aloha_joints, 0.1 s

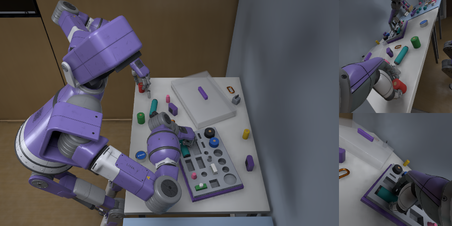R joints 92 27 -92 125 25 -87 81, 418 22 49, 0 -1 -100, 96 29 0, 29, tips 15 25 125, 24 70 125, 7 69 126, -10 43 56. L joints 106 127 -116 126 116 -32 -69, 217 399 46, 0 0 -100, -77 64 0, 29, tips 15 -24 124, 23 -68 125, 6 -68 125, -10 -40 66. Torso joints 381. Base. Camera 350 -761 1141, 1 66 -75, 100 -1 0
[1.852, 2.209, -2.017, 2.200, 2.032, -0.559, -1.212, 0.30, 0.015, -0.024, 0.124, 0.023, -0.068, 0.125, 0.006, -0.068, 0.125, -0.010, -0.040, 0.066, 1.610, 0.476, -1.599, 2.174, 0.435, -1.511, 1.406, 0.30, 0.015, 0.025, 0.125, 0.024, 0.070, 0.125, 0.007, 0.069, 0.126, -0.010, 0.043, 0.056, 0.381, 0.000, 0.000, 0.000]

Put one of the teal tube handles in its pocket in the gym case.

[1.851, 2.210, -2.016, 2.201, 2.032, -0.559, -1.211, 0.22, 0.015, -0.027, 0.124, 0.023, -0.063, 0.125, 0.006, -0.063, 0.125, -0.010, -0.040, 0.065, 1.609, 0.476, -1.600, 2.175, 0.433, -1.511, 1.407, 0.41, 0.015, 0.018, 0.125, 0.024, 0.072, 0.125, 0.007, 0.073, 0.126, -0.010, 0.041, 0.062, 0.381, 0.000, 0.000, 0.000]
